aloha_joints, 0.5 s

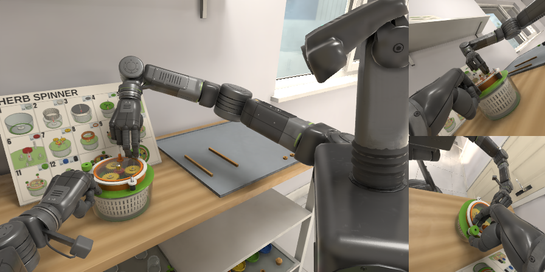R joints 111 28 -83 49 128 -102 -80, 581 -174 131, 0 1 -100, -36 93 1, 31, tips 15 24 124, 24 70 125, 6 70 125, -10 41 66, -21 40 59. L joints 103 38 -101 85 13 33 76, 578 -9 96, 15 -75 -64, -12 63 -77, 0, tips 21 -44 80, 17 -51 125, 6 -44 74, -10 -40 66, -22 -39 60. Torso joints 175. Base. Camera 182 385 467, 30 -86 -40, -94 -34 2
[1.790, 0.662, -1.771, 1.482, 0.223, 0.579, 1.326, 0.00, 0.021, -0.044, 0.080, 0.017, -0.051, 0.125, 0.006, -0.044, 0.074, -0.010, -0.040, 0.066, -0.022, -0.039, 0.060, 1.942, 0.484, -1.449, 0.859, 2.232, -1.776, -1.392, 0.33, 0.015, 0.024, 0.124, 0.024, 0.070, 0.125, 0.006, 0.070, 0.125, -0.010, 0.041, 0.066, -0.021, 0.040, 0.059, 0.175, 0.000, 0.000, 0.000]

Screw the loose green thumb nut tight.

[1.785, 0.660, -1.774, 1.480, 0.221, 0.578, 1.324, 0.00, 0.021, -0.044, 0.080, 0.017, -0.050, 0.124, 0.006, -0.043, 0.074, -0.010, -0.041, 0.067, -0.022, -0.039, 0.059, 1.943, 0.508, -1.449, 0.900, 2.224, -1.737, -1.331, 0.16, 0.015, 0.030, 0.124, 0.024, 0.060, 0.125, 0.006, 0.060, 0.125, -0.010, 0.041, 0.065, -0.022, 0.040, 0.059, 0.174, 0.000, 0.000, 0.000]
